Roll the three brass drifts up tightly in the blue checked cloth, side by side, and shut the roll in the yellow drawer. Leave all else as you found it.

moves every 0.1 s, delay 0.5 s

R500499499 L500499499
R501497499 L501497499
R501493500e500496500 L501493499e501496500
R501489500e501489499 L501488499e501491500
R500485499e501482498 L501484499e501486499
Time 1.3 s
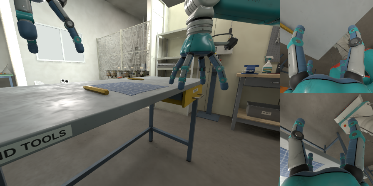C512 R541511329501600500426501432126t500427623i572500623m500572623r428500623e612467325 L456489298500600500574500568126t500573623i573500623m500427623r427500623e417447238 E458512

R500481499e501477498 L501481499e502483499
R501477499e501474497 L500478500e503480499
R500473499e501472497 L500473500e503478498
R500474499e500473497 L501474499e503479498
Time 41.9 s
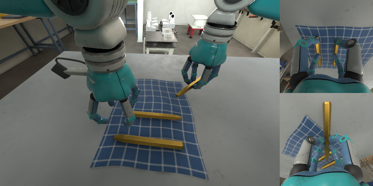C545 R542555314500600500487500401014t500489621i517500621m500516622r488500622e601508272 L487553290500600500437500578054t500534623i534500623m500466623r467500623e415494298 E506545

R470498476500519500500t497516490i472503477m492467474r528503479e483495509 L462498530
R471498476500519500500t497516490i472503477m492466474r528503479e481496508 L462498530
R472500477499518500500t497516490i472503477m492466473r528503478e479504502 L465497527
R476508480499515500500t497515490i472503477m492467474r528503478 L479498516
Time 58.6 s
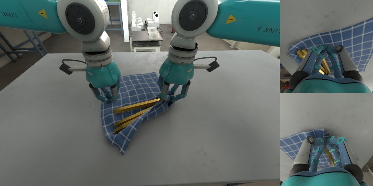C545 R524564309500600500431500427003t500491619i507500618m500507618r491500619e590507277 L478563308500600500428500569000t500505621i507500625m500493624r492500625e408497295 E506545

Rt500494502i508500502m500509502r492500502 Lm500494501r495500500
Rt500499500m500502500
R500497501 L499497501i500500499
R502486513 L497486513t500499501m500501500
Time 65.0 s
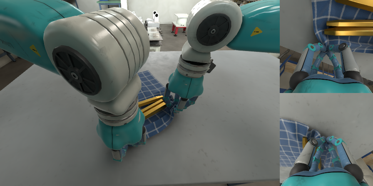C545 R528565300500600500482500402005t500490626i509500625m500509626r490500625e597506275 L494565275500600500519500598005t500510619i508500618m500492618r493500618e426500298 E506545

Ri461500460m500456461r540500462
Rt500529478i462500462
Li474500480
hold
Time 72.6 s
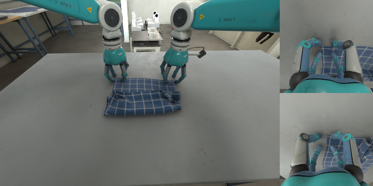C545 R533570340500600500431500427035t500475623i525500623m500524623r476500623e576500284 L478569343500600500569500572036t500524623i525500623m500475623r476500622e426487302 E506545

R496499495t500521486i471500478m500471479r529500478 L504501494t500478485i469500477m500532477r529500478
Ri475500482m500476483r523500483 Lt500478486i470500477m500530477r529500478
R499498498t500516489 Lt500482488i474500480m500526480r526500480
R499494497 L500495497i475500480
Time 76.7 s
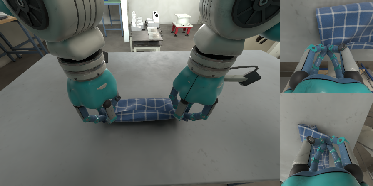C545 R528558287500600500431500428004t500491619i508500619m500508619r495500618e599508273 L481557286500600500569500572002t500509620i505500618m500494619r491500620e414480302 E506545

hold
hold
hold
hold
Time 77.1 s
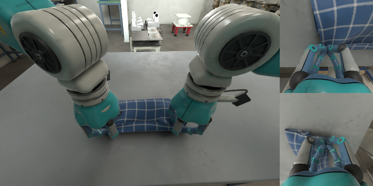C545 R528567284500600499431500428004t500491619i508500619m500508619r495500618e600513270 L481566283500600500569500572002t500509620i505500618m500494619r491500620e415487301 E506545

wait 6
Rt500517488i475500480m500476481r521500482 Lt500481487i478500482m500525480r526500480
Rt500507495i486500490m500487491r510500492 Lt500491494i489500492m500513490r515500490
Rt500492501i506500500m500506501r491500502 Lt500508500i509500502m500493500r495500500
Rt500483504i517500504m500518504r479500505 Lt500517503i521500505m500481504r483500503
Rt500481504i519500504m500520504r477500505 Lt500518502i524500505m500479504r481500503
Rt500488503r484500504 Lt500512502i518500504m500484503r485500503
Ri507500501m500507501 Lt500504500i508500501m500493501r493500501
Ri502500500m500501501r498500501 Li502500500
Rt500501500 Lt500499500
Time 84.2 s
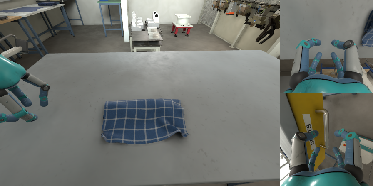C545 R623589245499582557431541440058t500465623i536500623m500536623r465500624e632494164 L439550287500600500569500572040t500527623i527500623m500473623r474500623e375464281 E506545

R500501502
hold
Rt500505500i496500500m500496500r505500500
Rt500513500i488500500m500488500r513500500
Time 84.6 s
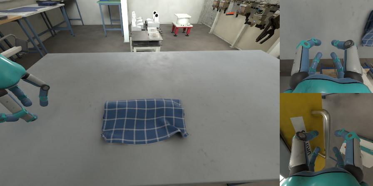C545 R623598252498582557431540440058t500465623i536500623m500536623r465500624e629505168 L439550286500600500569500572040t500527623i527500623m500473623r474500623e375463281 E506545

Rt500513500i488500500m500488500
Rt500513500i488500500m500488500r513500500
Rt500512500i488500500m500487500r513500500
Rt500506500i489500500m500489500r506500500
Rt500505499i494500499m500494499r506500499
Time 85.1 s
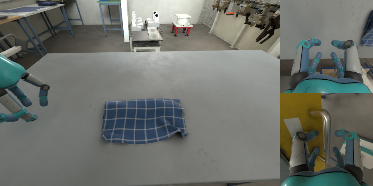C545 R623600254498582557431540440056t500465624i535500623m500535623r465500624e628508169 L439550286500600500569500572040t500527623i527500623m500473623r474500623e375463281 E506545

Rt500503499m500497499r504500499
Rt500506497i494500496m500493496r509500496
Rt500502499i497500499m500497499r503500498
Rt500504498i493500498m500493497r506500497
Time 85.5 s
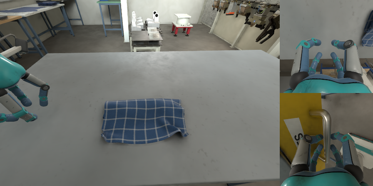C545 R623600254498582557431540440027t500482624i522500623m500521624r480500624e628508169 L439550286500600500569500572040t500527623i527500623m500473623r474500623e375463281 E506545

Ri494500498
hold
R500498498t500502499i496500498r502500499
R500497488t500501500i498500499m500497499r501500500
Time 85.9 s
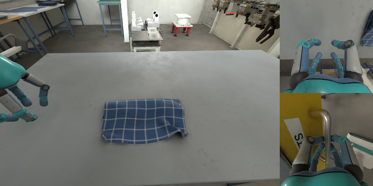C545 R623600254498582557431540440014t500487623i515500622m500514622r487500623e628508169 L439550286500600500569500572040t500527623i527500623m500473623r474500623e375463281 E506545

R501496475e491492481
R501496458e486487470
R501497447t500501499m500497499e486481468
R501497443t500501499i499500499m500498499r501500499
R501497444m500500499r500500499
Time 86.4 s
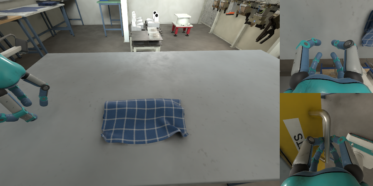C545 R623600253498582558431541440009t500489622i512500622m500512622r490500621e627508169 L439550286500600500569500572040t500527623i527500623m500473623r474500623e375463280 E506545

R501498443t500500499i500499500r499500500 L500499499
R500498443
R500498442t500503499i497499499m500497499r503499499
R501498442t500507497i493499497m499493497r508499496
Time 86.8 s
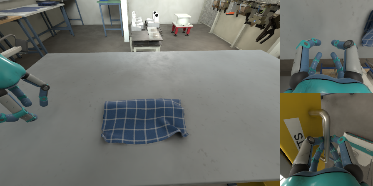C545 R624600236498582557431540440011t500488623i513500622m500512623r489500622e623503159 L439550286500600500569500572040t500527623i527500623m500473623r474500623e375464281 E506545

R501499442t500509496i491499495m499491496r511499494e503481496
R500499444t500507496i492499496m499492496r510499494e504486499
R500498452499500499500t500506497i495499497m499494497r508499496e504491501
R500498462t500505498i496499498m499496498r506499497e505494503
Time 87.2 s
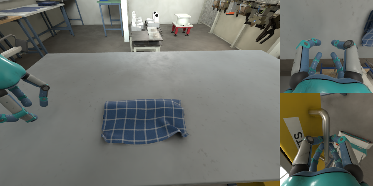C545 R624600213498582558431540440015t500485623i514500623m500514622r487500623e622492151 L439550286500600500569500572040t500527623i527500623m500473623r474500623e375464281 E506545

R499498478i496498498m499496498r506499497e504497503
R499498491500500500500i495498498m499496498r506498497
Ri496498498m499496498r505498497
Rt500503499i497498499m499497499r504498498
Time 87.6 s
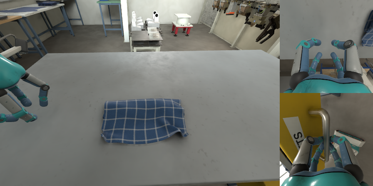C545 R625600191498582558431540440011t500487622i512500622m500512622r489500622e623485150 L439549286500600500569500572040t500527623i527500623m500473623r474500623e375463281 E506545

Rt500502499i498499499m499498499r503499498
Rt500501500i499500500m500499500r501500500
Rt500499500i501500500m500501500r499500500
Rt500498500i502500500m500502500r498500500
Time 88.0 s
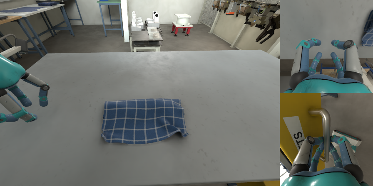C545 R625600184498582558431541440011t500488622i512500622m500512622r489500621e625483151 L439549286500600500569500572040t500527623i527500623m500473623r474500623e375463281 E506545

Rt500497500i503500500m500503500r497500500
Rt500496500i504500500m500504500r496500500
Rt500487499i513500500m500514500r486500500
Rt500478499i519500501m500519501r477500500
Rt500482500r479500500
Rt500491500r489500500
Rt500499501r497500501
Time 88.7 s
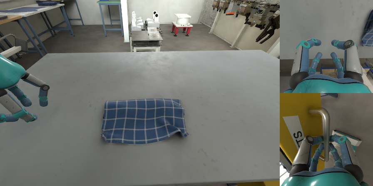C545 R625600183498582558431541440017t500484623i515500622m500515622r486500622e625483151 L439550286500600500569500572040t500527623i527500623m500473623r474500623e375463281 E506545

Rm500502500
R500495498
R500480490t500501500r501500500e506480502
R499463485498500500500e521464516
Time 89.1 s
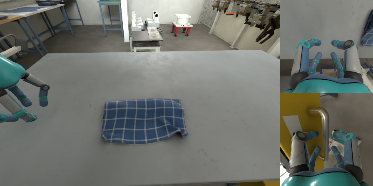C545 R625600183498582557431540440054t500464623i532500623m500531623r466500623e625483151 L439550286500600500569500572040t500527623i527500623m500473623r474500623e375463281 E506545

R499458493493500500500e537456539
R500459505488500500500e540456556
R499460514485500500500t500491500i509500500m500509500r492500500e534459565
R497462522484500500500t500483500i517500500m500517500r483500500e526461571
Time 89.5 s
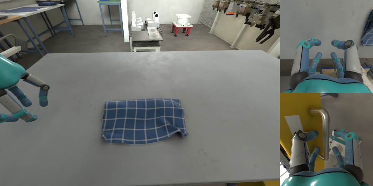C545 R625598182498582558431541440056t500465624i534500623m500534623r465500623e625483151 L439550286500600500569500572040t500527623i527500623m500473623r474500623e375464281 E506545

R494469532485500500500t500476500i524500500m500525500r476500500e517470570
R493478542489500499500t500481499i521500499m500521499r479500499e509476558
R493485548491500499500i513500499m500513499r487500499 L500499500
R492488549492501500500
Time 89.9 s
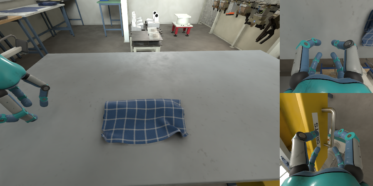C545 R625580180498589546431532435056t500465623i535500623m500534623r465500623e638465166 L439550286500600500569500572040t500527623i527500623m500473623r474500623e375464281 E506545

R491490546493501500500t500498500
R492491542493500500500r499500500
R492492539494500500500
R493493537494500500500
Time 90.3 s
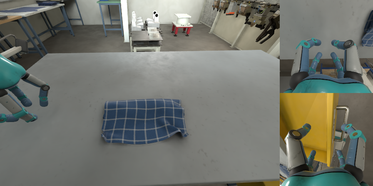C545 R623568196500596527431520430104t500441623i558500624m500558624r442500623e646451195 L439550286500600500569500572040t500527623i527500623m500473623r474500623e375463281 E506545

R493493535494500500500
R492493535494501501500
R491493533494501500500
R490493530495501500500e510539460
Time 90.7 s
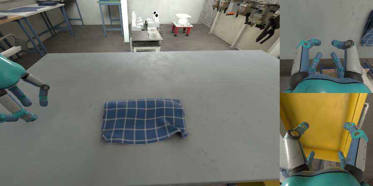C545 R619565216500599517431512428110t500438623i561500623m500561623r439500623e645444206 L439550286500600500569500572040t500527623i527500623m500473623r474500623e375463281 E506545

R488493528495501500500e510558457
R478493533495499501500e506580472 Le499500500
R471494535495499501500e500585497
R464495534e495575520
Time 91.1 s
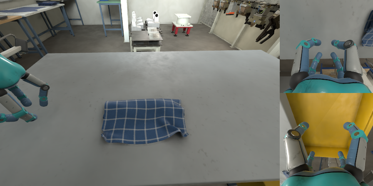C545 R616562232500600509431506428110t500438623i561500623m500561623r438500623e644444210 L439550286500600500569500572040t500527623i527500623m500473623r474500623e375463280 E506545

R459496531e491565533
R457496527e486557540
R455497525500499500500e480552544
R455497524e475546546
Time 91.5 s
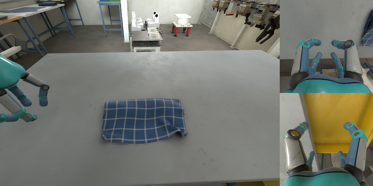C545 R608560246500600501431501428110t500438623i561500623m500561623r438500623e648468195 L439549286500600500569500572040t500527623i527500623m500473623r474500623e375463281 E506545

R454498524e472539548
R454498524e474523554
R454497524e476507559
R455497524e476497560
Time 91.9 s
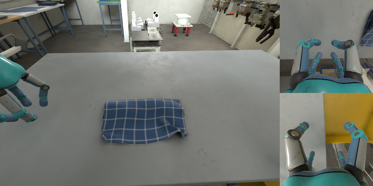C545 R590558259500600500432500427110t500438623i561500623m500561623r438500623e644498208 L439550286500600500569500572040t500527623i527500623m500473623r474500623e375463281 E506545

R454497524e473493557
R454497524e468493552
R454497523500499501500e464495545
R454497523e461497539
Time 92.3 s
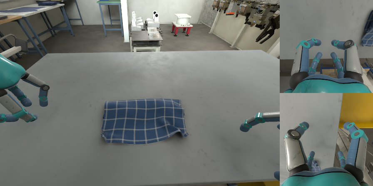C545 R569558270500600500432500426110t500438623i561500623m500561623r438500623e632514230 L439550286500600500569500572040t500527623i527500623m500473623r474500623e375463281 E506545

R454496523e460492537
R454496523e458492533
R454497524
R454497523
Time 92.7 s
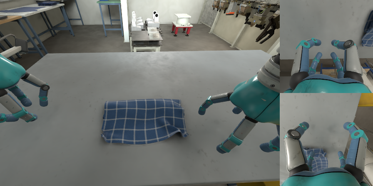C545 R549557280501600500433500426110t500438623i561500623m500561623r438500623e619512255 L439550286500600500569500572040t500527623i527500623m500473623r474500623e375463281 E506545

R454497523
R454497523500499501500
R458497521
R474498513
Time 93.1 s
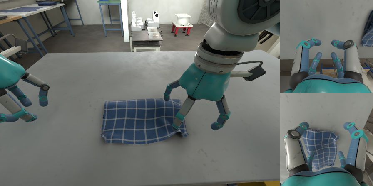C545 R528556291500600500433500426110t500438623i561500623m500561623r438500623e601509271 L439549286500600500569500572040t500527623i527500623m500473623r474500623e375463280 E506545

hold
R500498499
hold
hold
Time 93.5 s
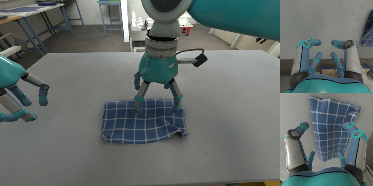C545 R508555301500600499434499425110t500438623i561500623m500561623r438500623e580507280 L439549286500600500569500572040t500527623i527500623m500473623r474500623e375463280 E506545

hold
R499514500
R498529500500499500500
R498527499
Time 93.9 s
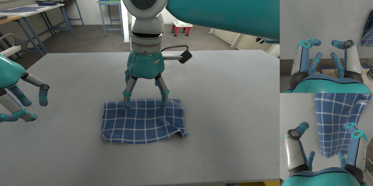C545 R504555303500600500434500425110t500438623i561500623m500561623r438500623e573505281 L439549286500600500569500572040t500527623i527500623m500473623r474500623e375463281 E506545

R500519499
R500515499
R500514499
R500508499
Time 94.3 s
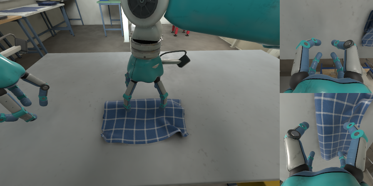C545 R503560304500600500434500425110t500438623i561500623m500561623r438500623e573506281 L439549286500600500569500572040t500527623i527500623m500473623r474500623e375463280 E506545

hold
hold
Rt500506500i494500500m500494500r506500500
R500503499t500510500i489500500m500490500r510500500
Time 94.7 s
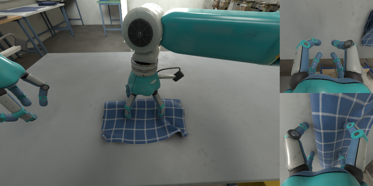C545 R503569303500600499435499424110t500438623i561500623m500561623r438500623e571510278 L439549286500600500569500572040t500527623i527500623m500473623r474500623e375463280 E506545

Rt500513500i486500500m500487500r513500500
R501504499i486500501m500487501r514500501
Ri486500501m500486501r513500501
Rt500506501i486500501m500487501r513500501
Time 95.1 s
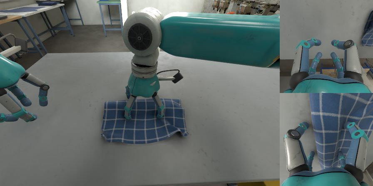C545 R503570304500600499435499424110t500438623i562500623m500561623r438500623e571511278 L439549286500600500569500572040t500527623i527500623m500473623r474500623e375463281 E506545

Rt500505500i487500501m500488500r512500500
Rt500506500m500489500
Rt500508500i499500500m500501500r505500500
Rt500510500m500501500
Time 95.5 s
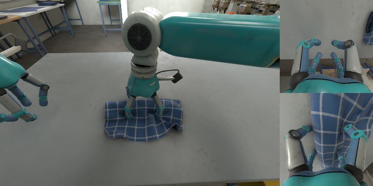C545 R503570304500600500435500424090t500449623i552500622m500552623r449500623e571511278 L439549286500600500569500572040t500527623i527500623m500473623r474500623e375463281 E506545

Rt500506500
Rt500499500i499500501r505500500
hold
hold
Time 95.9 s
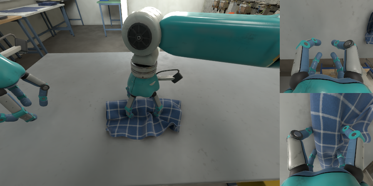C545 R503569303499600499435499424081t500453623i547500623m500547623r453500623e571511278 L439549286500600500569500572040t500527623i527500623m500473623r474500623e375463281 E506545

Rr505500500
Ri499500500
hold
Rt500505499i492500500m500492500r508500499
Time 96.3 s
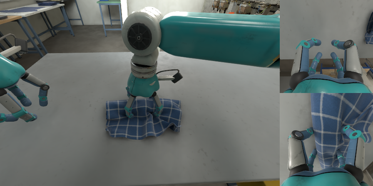C545 R503569304499600500435499424082t500454624i548500623m500549623r454500623e571511278 L439549286500600500569500572040t500527623i527500623m500473623r474500623e375463281 E506545

Rt500517498i475500497m500475497r524500496
Rt500528493i461500489m500461489r538500488
Rt500531491i456500485m500456485r542500484
Rt500529489i463500484m500463484r534500484
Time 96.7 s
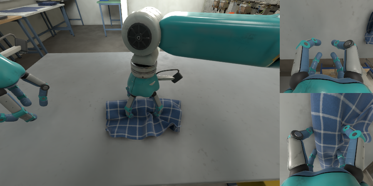C545 R503569304500600500435499424083t500453623i548500623m500549623r454500623e571511278 L439549286500600500569500572040t500527623i527500623m500473623r474500623e375463281 E506545

Rt500523491i472500487m500474488r525500488
Rt500520493
Ri473500487r523500489
R500500499t500520492i472500486m500475487r524500488
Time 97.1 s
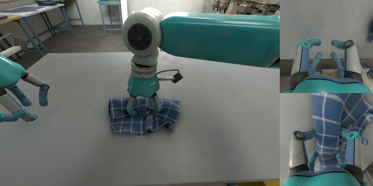C545 R503570304500600500435500424048t500467621i530500620m500529620r475500619e571511278 L439549286500600500569500572040t500527623i527500623m500473623r474500623e375463281 E506545

R500495499r524500487
R500488499t500521491i471500485m500474486r525500486
R500479500i470500484m500473485
R499471500t500520491i469500483m500472484
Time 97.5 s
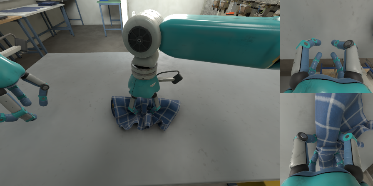C545 R503570304500600500435500424032t500476619i523500619m500521618r482500617e571511278 L439549286500600500569500572040t500527623i527500623m500473623r474500623e375463281 E506545

R499467499t500520491m500472483r525500485
R499464499i470500483
R500474500t500521490m500471483
Ri470500482r526500484
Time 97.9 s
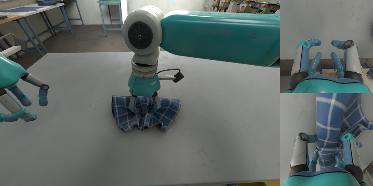C545 R503568303500600499435499424030t500478619i522500620m500521620r483500618e571510278 L439549286500600500569500572040t500527623i527500623m500473623r474500623e375463280 E506545

R500496499
hold
hold
hold
